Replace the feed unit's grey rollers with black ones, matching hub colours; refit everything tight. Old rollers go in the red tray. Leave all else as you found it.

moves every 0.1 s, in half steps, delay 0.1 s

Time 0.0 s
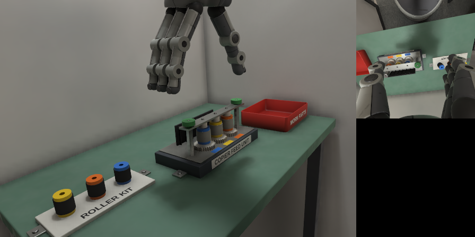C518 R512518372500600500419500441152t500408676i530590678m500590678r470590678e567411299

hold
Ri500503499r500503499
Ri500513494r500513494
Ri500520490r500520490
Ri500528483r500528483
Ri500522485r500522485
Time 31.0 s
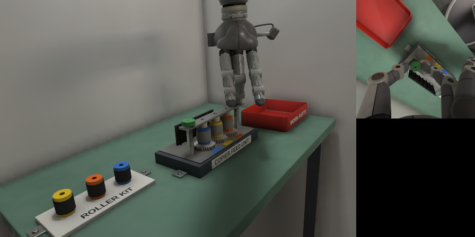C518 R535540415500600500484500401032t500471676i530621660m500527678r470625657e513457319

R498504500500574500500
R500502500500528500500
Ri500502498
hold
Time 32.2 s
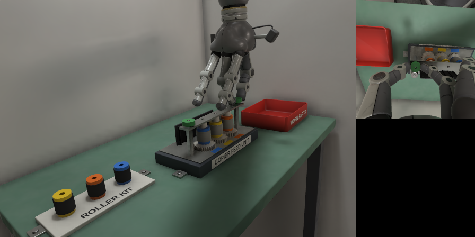C518 R535541415500600500435500424023t500476676i530616664m500522678r470620661e508466320

R502498500500414500500i500495503m500483494r500492506
R502498500500392500500i500496503r500492506e528448499
R502498500500386500500i500498502r500492505
R502498498500386500500r500492505
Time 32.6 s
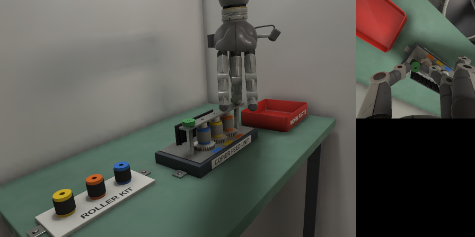C518 R535541415500600500495500400022t500476676i530607671m500521678r470611668e513458319

R502498498500388500500r500492505
R502498500500388500500t500512496i500498501r500492504
R502498500500386500500i500496502
R502500500500386500500
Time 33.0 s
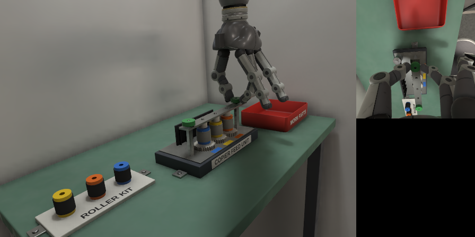C518 R535540415500600500574500433022t500476676i530607671m500521678r470601674e522446320

R502500500500388500500i500495502r500495502
R502498500500388500500i500495503
R502498500500388500500i500494503e537476508
R502500500500386500500
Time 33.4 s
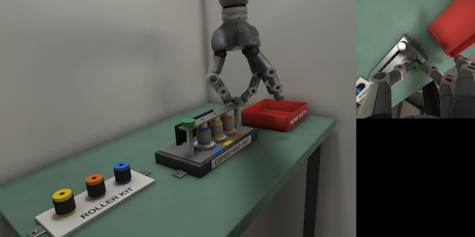C518 R535540415500600500599500514022t500476676i530601674m500521678r470596676e532438322

R502500500500386500500
R504498500500390500500i500497501
R502500500500392500500
R502500500500392500500
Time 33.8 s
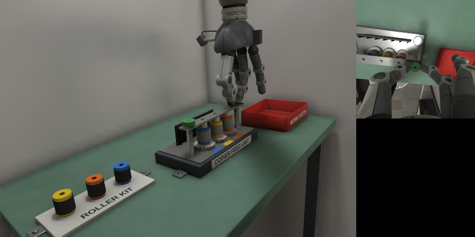C518 R534540415500600500552500585022t500476676i530596676m500521678r470595676e541433324

R504498500500392500500
R504500500500392500500
R502500500500392500500
R502500500500392498500
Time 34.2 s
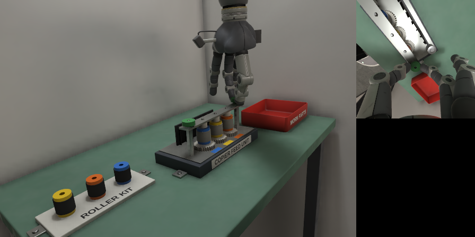C518 R534540415500600500471500596022t500476676i530595676m500521678r470595676e549430326

R502500500500394498500
R502500500500394500500
R502500500500392500500e523496507
R502500500500392500500
